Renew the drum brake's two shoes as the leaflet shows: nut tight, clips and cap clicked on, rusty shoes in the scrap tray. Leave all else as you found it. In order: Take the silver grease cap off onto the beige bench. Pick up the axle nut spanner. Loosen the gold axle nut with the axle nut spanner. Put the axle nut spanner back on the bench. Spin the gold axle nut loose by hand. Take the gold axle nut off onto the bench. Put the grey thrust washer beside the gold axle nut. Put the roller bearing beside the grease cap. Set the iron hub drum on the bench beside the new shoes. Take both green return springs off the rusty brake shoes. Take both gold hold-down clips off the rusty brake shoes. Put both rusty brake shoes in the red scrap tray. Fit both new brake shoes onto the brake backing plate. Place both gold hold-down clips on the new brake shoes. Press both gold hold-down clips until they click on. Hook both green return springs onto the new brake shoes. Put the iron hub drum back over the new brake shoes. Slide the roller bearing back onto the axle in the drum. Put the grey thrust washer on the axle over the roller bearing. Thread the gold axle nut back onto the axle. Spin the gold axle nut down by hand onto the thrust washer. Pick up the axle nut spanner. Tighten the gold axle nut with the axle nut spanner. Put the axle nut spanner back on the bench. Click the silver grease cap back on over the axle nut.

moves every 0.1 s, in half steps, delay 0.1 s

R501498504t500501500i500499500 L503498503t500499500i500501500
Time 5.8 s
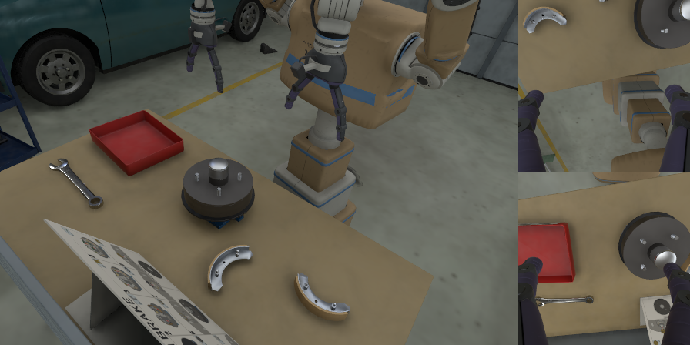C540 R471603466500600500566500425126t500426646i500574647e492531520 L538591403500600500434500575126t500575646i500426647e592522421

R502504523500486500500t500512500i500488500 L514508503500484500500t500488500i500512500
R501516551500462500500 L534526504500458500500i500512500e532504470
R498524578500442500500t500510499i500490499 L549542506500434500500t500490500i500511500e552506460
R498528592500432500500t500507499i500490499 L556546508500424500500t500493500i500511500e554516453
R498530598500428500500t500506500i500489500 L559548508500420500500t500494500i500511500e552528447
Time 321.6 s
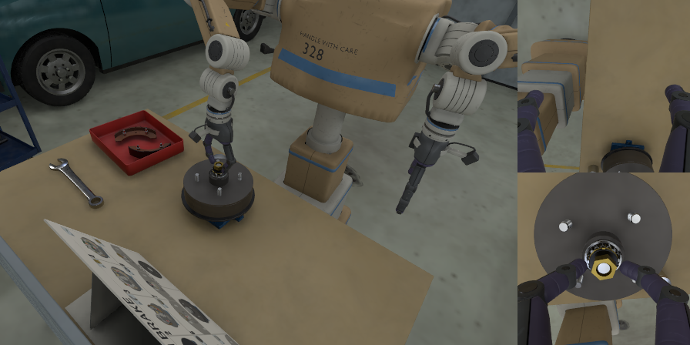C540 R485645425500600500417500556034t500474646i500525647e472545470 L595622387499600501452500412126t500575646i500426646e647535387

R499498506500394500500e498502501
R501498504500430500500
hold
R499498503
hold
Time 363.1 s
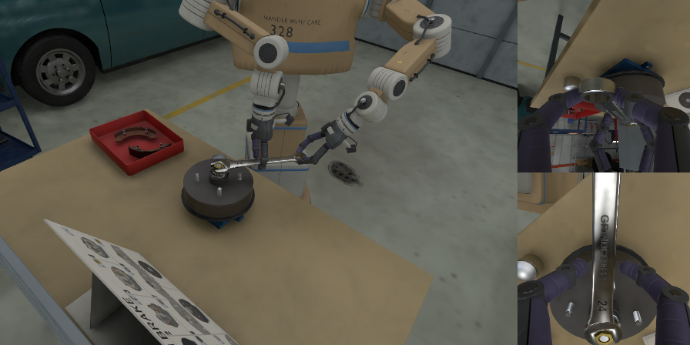C540 R512647434500600500527500404034t500474646i500525647e472555462 L544647442436577501500502400028t500517644i500472647e623567479

hold
hold
hold
Rt500502500i500499500 L504496500
R499496506500496500500t500505500i500495500 L500496514496496500500
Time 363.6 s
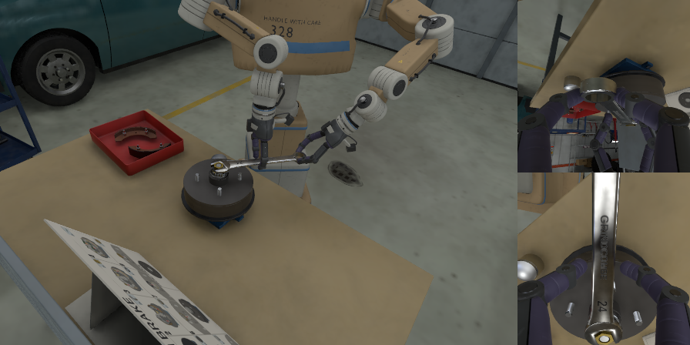C540 R512647434500600500526500404034t500474646i500525647e472555462 L544647442436577501500501400029t500518644i500472647e624567479

R501494510500492500500t500505500 L497496526496492500500
R501494510500492500500t500505500i500495500 L495496524498494500500t500474487i500552466
Rt500505500i500495500 Lt500471486
Rt500501500i500495500
R500496504t500502500i500499500 L499498506t500470485i500549468
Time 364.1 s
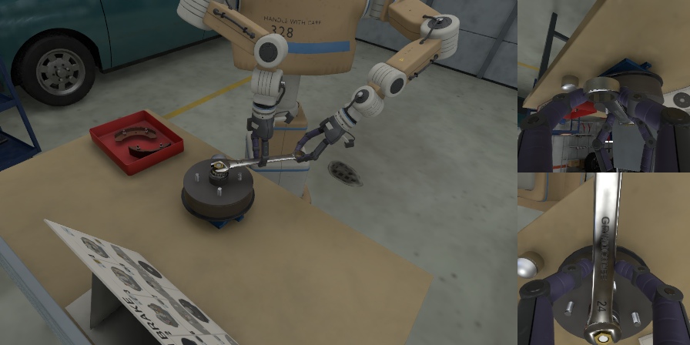C540 R512646435500600500531500405022t500480647i500519647e471554462 L543647444436577496505500400029t500521645i500476646e627567480

Rt500514494i500482492
R500494504t500527487i500465481
R500492502t500534480i500455469
R498494504t500527484i500462475
Ri500462474
Rt500526484i500461473 L500496504
Rt500527484i500460472
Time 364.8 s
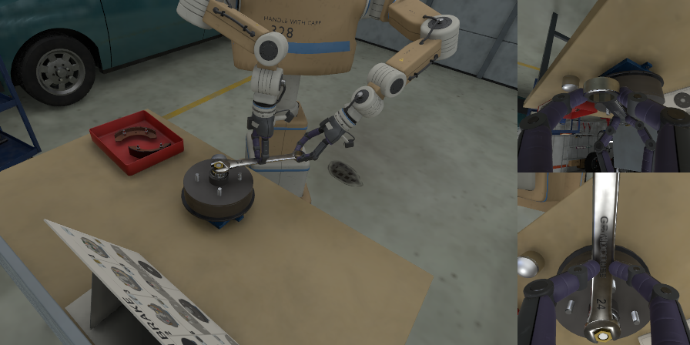C540 R513645435500600500531500405009t500488644i500513645e471554462 L543647445436577497505500400029t500521645i500476646e627567480

L500496504500504500500
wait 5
L498498504
hold
hold
hold
L500496504500502500500t500484494i500528488
Lt500501500i500501500
L500496504t500502500i500498500
Lt500503500i500496500
Lt500509500i500492500
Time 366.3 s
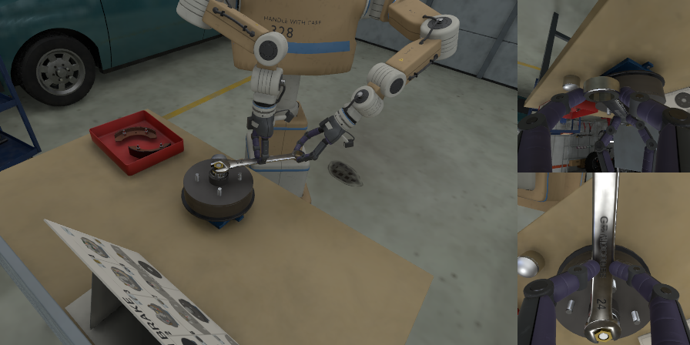C540 R512645435500600500531500405009t500488644i500513645e471554462 L543647445436577497504500400035t500524645i500473647e627567480

Lt500511500i500492499
Lt500507501i500496500
Lt500502500
hold
L502496502
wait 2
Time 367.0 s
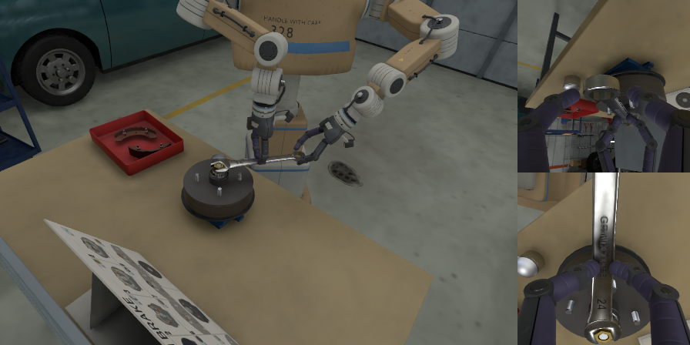C540 R512646435500600500531500405009t500488644i500513645e471554462 L543647445436577498504500400050t500533646i500466647e627566480

hold
L522470503
L548444506
L575434517501498494500
R502496504 L593440531502496484500
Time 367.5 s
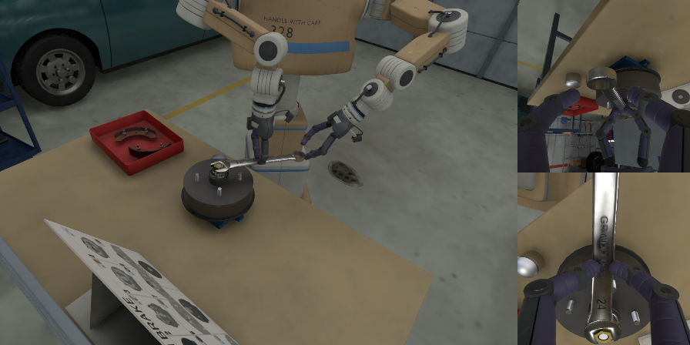C540 R512646435500600500531500405009t500488644i500513645e471554462 L550640445436577497504500400050t500533646i500467647e632563481

R511496511 L602452542505496476500
R522496517 L605466551505496472500e546434536
R526496521 L604476555506496470500
R526490521 L606476555506496468500
R520470516 L608476555506494466500
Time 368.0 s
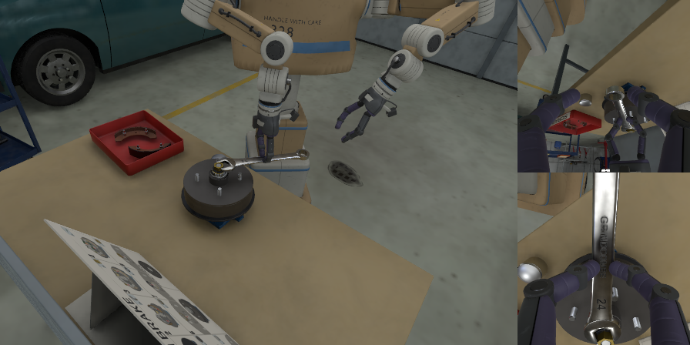C540 R517646438500600500531500405009t500488644i500513645e473554462 L576631456454588497509501400050t500533646i500467647e647547491

R505450511500502500500 L608476557506494466500
R463448508500510500500 L606478557506494466500
R421456505500520500500e427460507 L606476555504494466500e521456545
R385472504500528498500e398466514 L606476555504494466500
R370486507500530500500e391484519 L600476554504494468500e525482541
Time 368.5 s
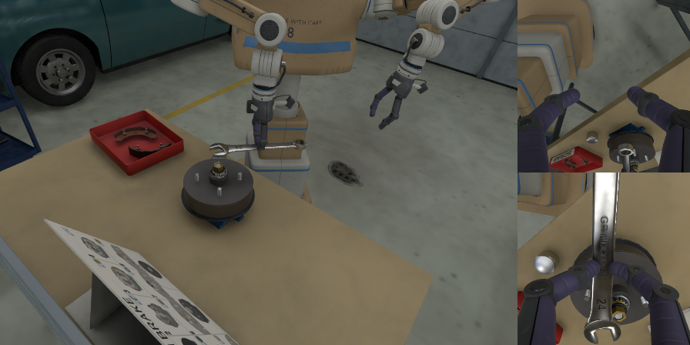C540 R506635440500600500519500402009t500488644i500513645e461546464 L607625471482598498516500401050t500533646i500467647e658534506

R362494506500532500500e388498525 L597478552504494468500e526494535
R364496506502532500500e393502534 L585482544503494472500e519494528
R366496506502534500500e401504541 L553488526502496482500e506492515
R368494507500534502500e408506545 L521494513
R367494504500532502500e418508549
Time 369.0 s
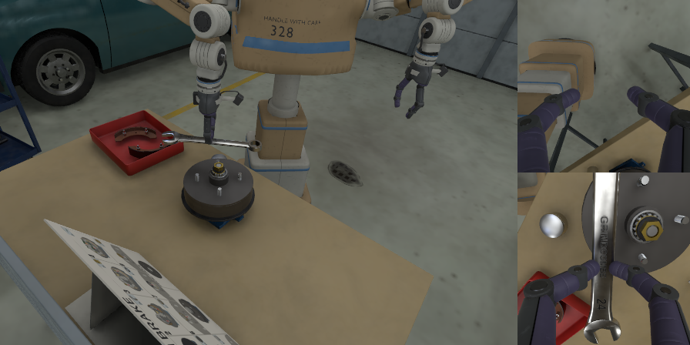C540 R474635441501600500492500400009t500488644i500513645e437546471 L625622480499600498520499402050t500533646i500467647e663533514

R365494504500532500500e425510552
R364496506502532500500e433512552
R364494508500534502500e442514551
R368494506500532502500e454512545
R369494505500532502500e463510540
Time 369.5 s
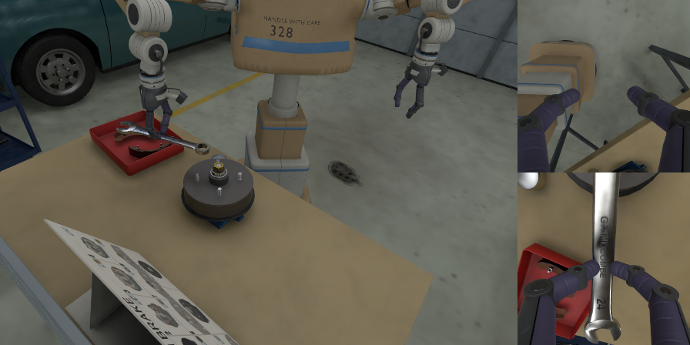C540 R440635442501600500464500407009t500488644i500513645e417549485 L624622480500600499520499402050t500533646i500467647e663532513

R377494503500530502500e477508527
R393494503500528502500e486508516
R433494504500518502500e493504509
hold
hold
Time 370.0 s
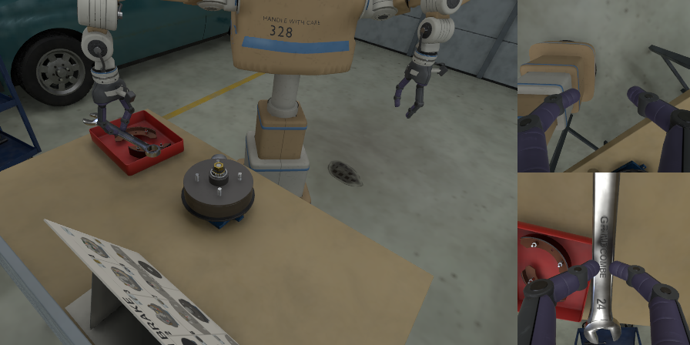C540 R414635443502600500445501416009t500488644i500513645e410552494 L624622480500600499520499402050t500533646i500467647e663532513

hold
L502498502
R502494502500500502500 B501499499
B506494494
B514484485
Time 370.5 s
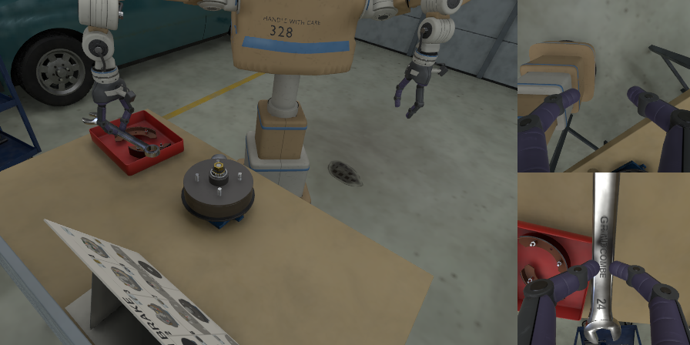C540 R414635443500600500445500417009t500488644i500513645e410551494 L624622479500600499520499402050t500533646i500467647e663532513

B524473475
B531464466
B535460462
B535460462
L504496508500500500500 B533463465
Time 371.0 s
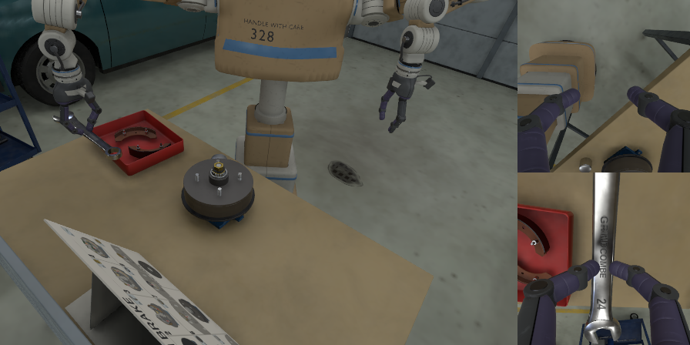C540 R386635440500600500436500424009t500488644i500513645e388551492 L598622452500600499508499400050t500533646i500467647e641532481

B525472473
B515483484
hold
hold
hold
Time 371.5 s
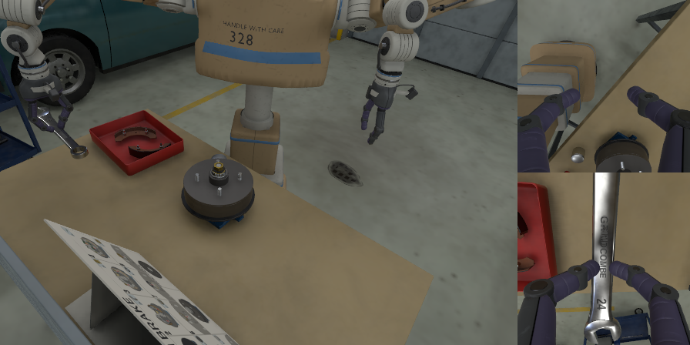C540 R373635441500600500432500427009t500488644i500513645e377551493 L586622442500600499502499400050t500533646i500467647e631532468

hold
hold
R498498500
hold
hold
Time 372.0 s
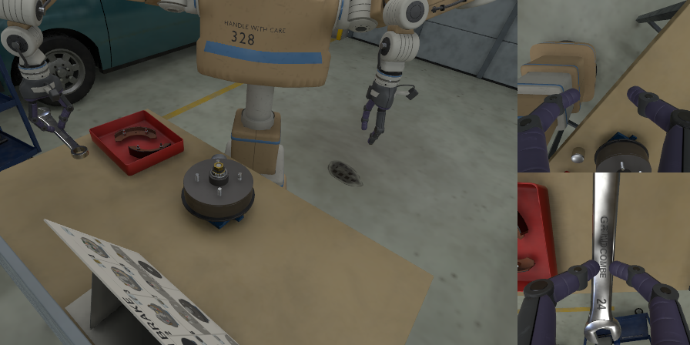C540 R373635441500600500432500427009t500488644i500513645e378551492 L586622441500600499503499400050t500533646i500467647e630532468

hold
hold
R502538500
R500582498
R500616496500498500500
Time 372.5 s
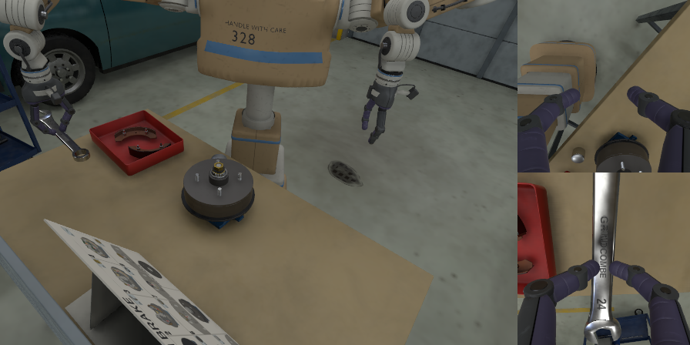C540 R373643440500600501432501427009t500488644i500513645e378555490 L587622442500600499503499400050t500533646i500467647e630532468

R500620494e510566467
R502610498e513568473
R502598500
R502584500
R502574502
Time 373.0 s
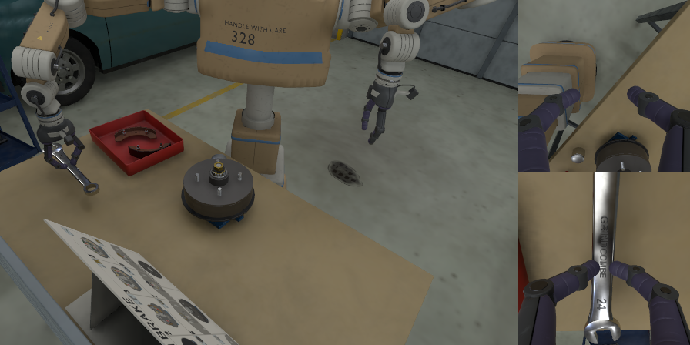C540 R373669439500600501432501426009t500488644i500513645e381567485 L587622442500600499503499400050t500533646i500467647e630532468

R502560502
R502544502
R502522502
hold
R502500502
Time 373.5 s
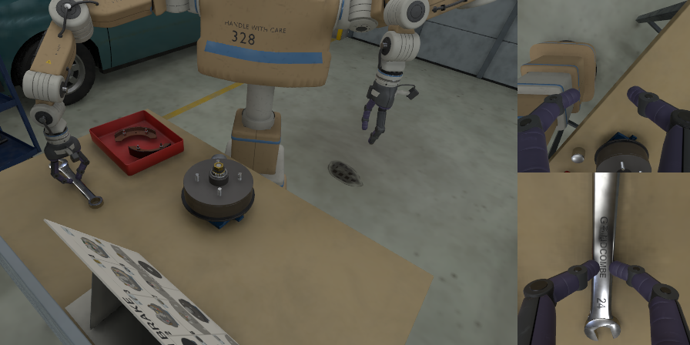C540 R373681439500600500432500426009t500488644i500513645e384576481 L587622442500600499503499400050t500533646i500467647e630532468

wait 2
Rt500526484i500461472
Rt500518490i500471482
Rt500499499i500494497
Rt500486502i500512501
Rt500483502i500516502
Rt500483503i500518503
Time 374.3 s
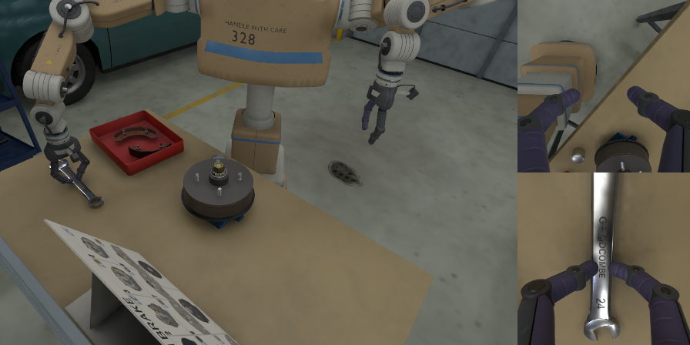C540 R373681439500600500432500426020t500480644i500517645e384576481 L587622441500600499503499400050t500533646i500467647e630532468

Rt500493501i500508501
Rt500500501i500502500
R502494502t500502500
hold
hold
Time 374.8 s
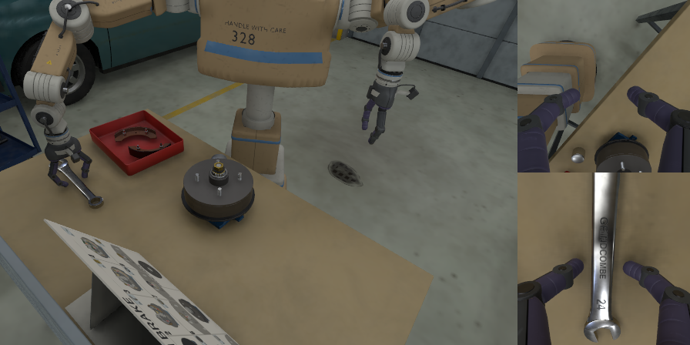C540 R373681439500600500432500426041t500471646i500529646e384576481 L587622442500600499503499400050t500533646i500467647e630532468

hold
R502456504t500488500i500512500
R508416506500496500500t500486500i500513500
R539402514500484500500i500511500e473442527
R575420524500470500500e479450525
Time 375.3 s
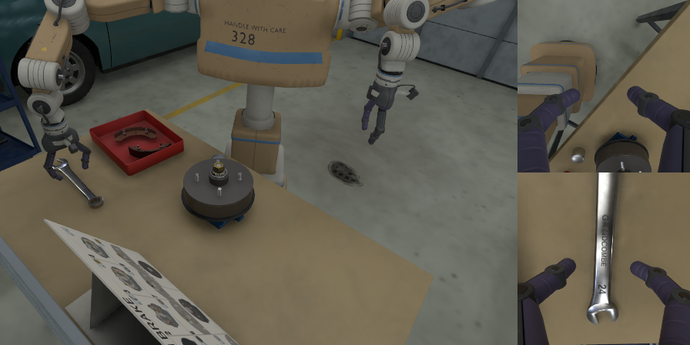C540 R376669440500600500436500423064t500459646i500540647e380569486 L587622442500600499503499400050t500533646i500467647e630532468

R608450532500456500500t500499500
R624480537502448500500
R632496539502446500500
R636498541502444500500
R632496541502446498500e531498448
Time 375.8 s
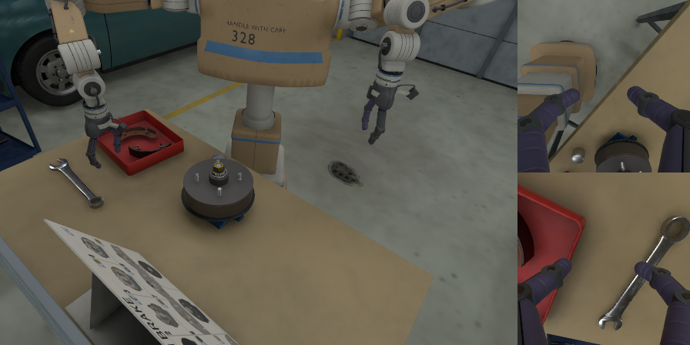C540 R407663448499600499475499403067t500458646i500541646e380565485 L587622441500600499503499400050t500533646i500467647e630532468

R630496541502446498500
R632496539502446498500
R632498541502444498500
R632498539500444498500
R634498541500444500500e607512412
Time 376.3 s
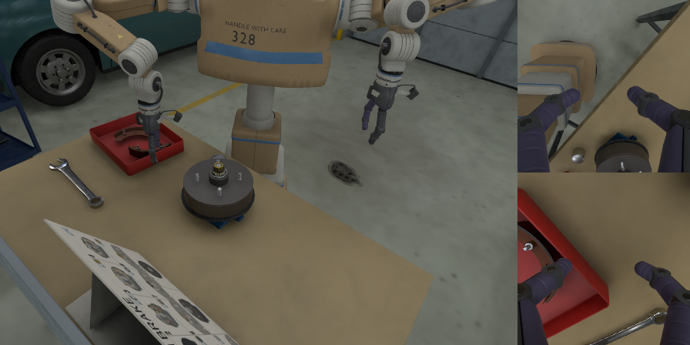C540 R437663457500600500519500402067t500458646i500541646e391566471 L587622441500600499503499400050t500533646i500467647e630532468

R630498539500446500500e626510419
R630498541502446500500e636510430
R630498541502446498500e643512448
R626504537500448498500
R596526531500460498500
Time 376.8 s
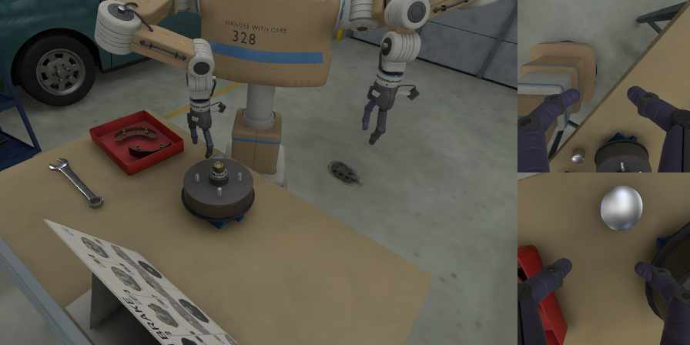C540 R471663466499600500562500422067t500458646i500541646e424569452 L587622441500600499503499400050t500533646i500467647e630532468

R559546521500474498500
R525538511
hold
hold
R498498502500500500500
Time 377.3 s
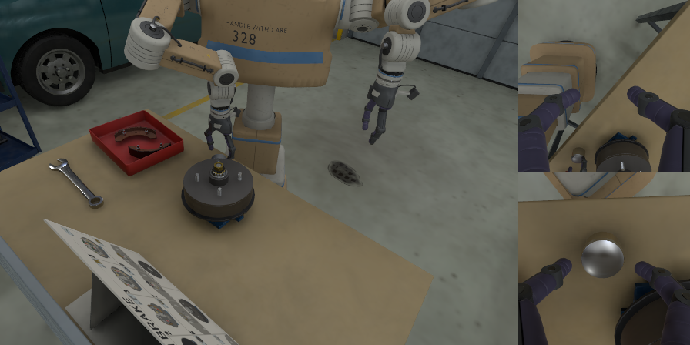C540 R482670470500600500574500432067t500458646i500541646e440577450 L587622441500600499503499400050t500533646i500467647e630532468

hold
hold
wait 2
R496498502
R494498500
hold
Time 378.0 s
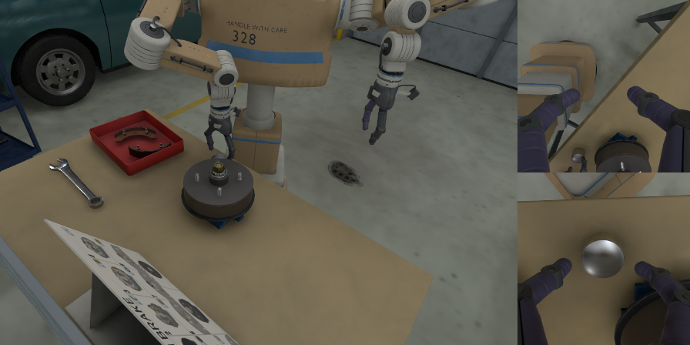C540 R482670470500600500574500433067t500458646i500541646e440577450 L587622442500600499503499400050t500533646i500467647e630532468

hold
hold
R498520504
R498542504
R498548504
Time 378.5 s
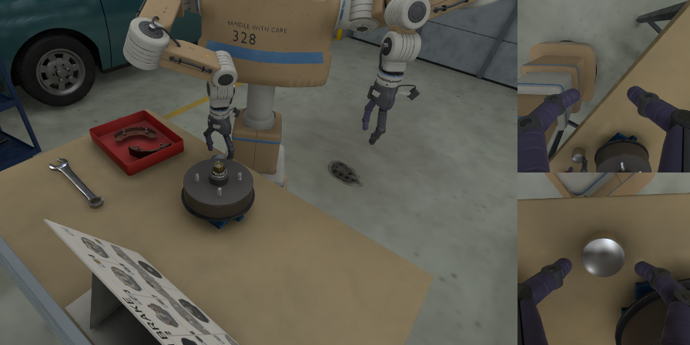C540 R481673470500600500574500432067t500458646i500541646e439580451 L587622442500600499503499400050t500533646i500467647e630532468

R498538502
R500522502
hold
hold
hold
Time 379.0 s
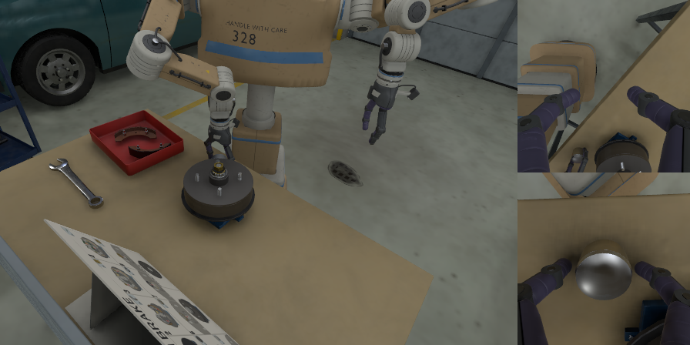C540 R481681470499600500574500433067t500458646i500541646e439584452 L587622442500600499503499400050t500533646i500467647e630532468

Rt500505500i500495500
hold
Rt500505500i500495500
Rt500505500i500495500
Rt500505500i500495500
Rt500505500i500495500
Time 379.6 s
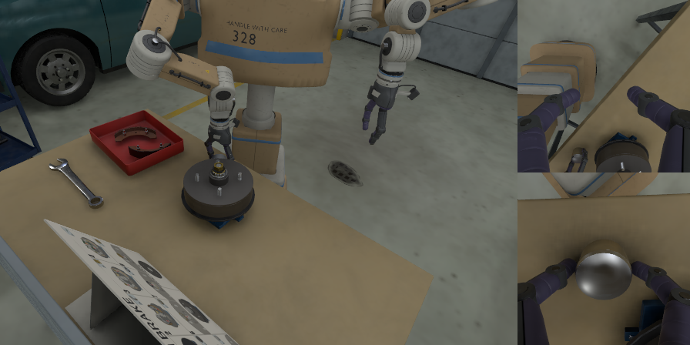C540 R481680470500600500574500433056t500464646i500536647e439584452 L587622442500600499503499400050t500533646i500467647e630532468

Rt500501500i500499500
Rt500514496i500480495
Rt500527491i500461485
Rt500536485i500450475
hold
Rt500535486i500449475
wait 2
R498458502e499466490
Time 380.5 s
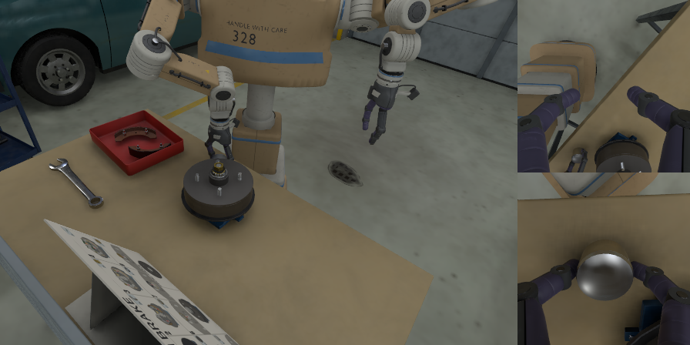C540 R481681470500600500574500433047t500469645i500533646e439584452 L587622442500600499503499400050t500533646i500467647e630532468

R498418502e499436484
R498386500e499402482
R498376496e501380488
R500380472e492382498
R503390444e478396507
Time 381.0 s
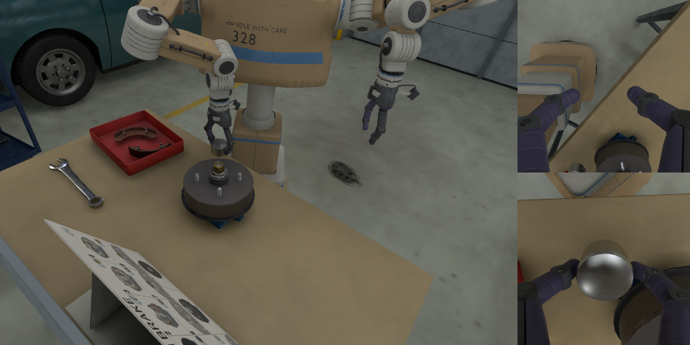C540 R481661469500600499574499432047t500469645i500533646e440567449 L587622442500600499503499400050t500533646i500467647e630532468

R505412416
R506428397
R508438389e503438514
R510440387e517442513
R510446385e529460508
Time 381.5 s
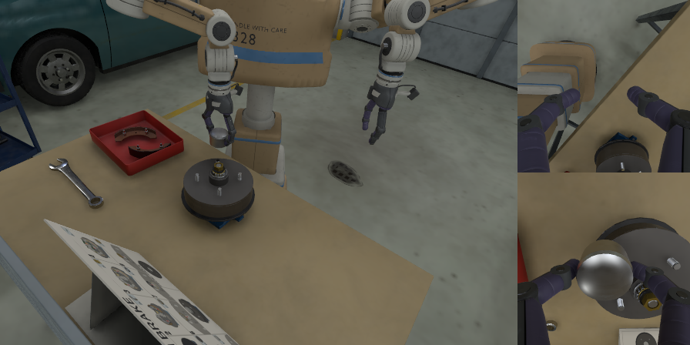C540 R483638444500600500574501433047t500469645i500533646e437543452 L587622441500600499503499400050t500533646i500467647e630532468

R508462391e538486502
R504508428e534514494
R500548466
R498546496
R498520504
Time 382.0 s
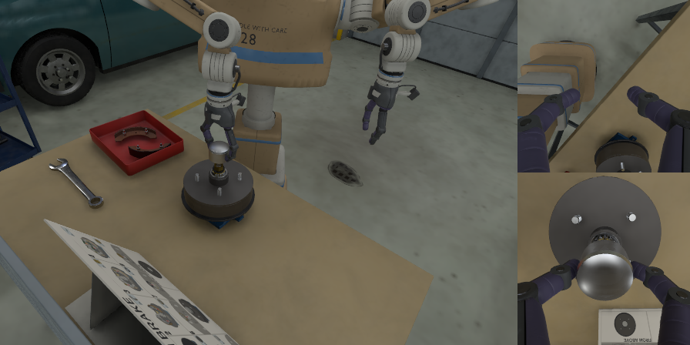C540 R485637425500600501574501433047t500469645i500533646e443545451 L587622441500600499503499400050t500533646i500467647e630532468

hold
R498498504
hold
R498500504
R498504506
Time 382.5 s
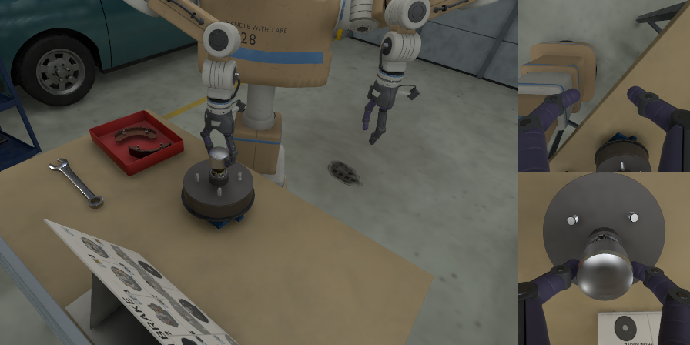C540 R485639425500600500574500433047t500469645i500533646e443546451 L587622442500600499503499400050t500533646i500467647e630532468

R498508506
R498508506
R498508504
R498510502
R498510502
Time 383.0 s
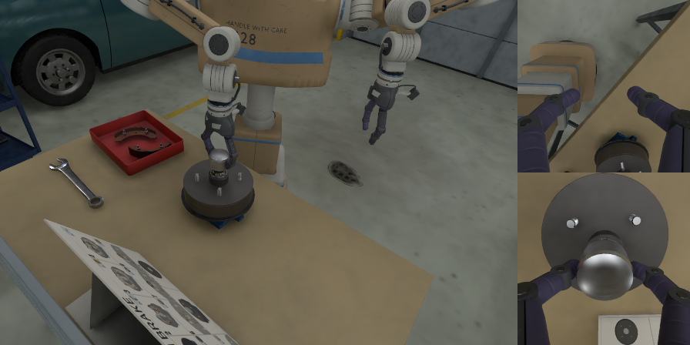C540 R485642426500600500574500433047t500469645i500533646e443548451 L587622442500600499503499400050t500533646i500467647e630532468

R498510504
R498510504
R498510502
R498508502
R498508502
